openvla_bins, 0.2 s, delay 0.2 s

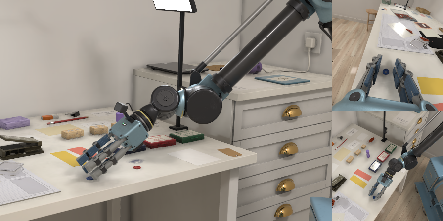R -189 137 1399, -73 62 -29, -51 -21 83, 40. Camera 492, 3 -97 -22

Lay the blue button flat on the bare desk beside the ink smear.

128 129 128 128 128 128 86
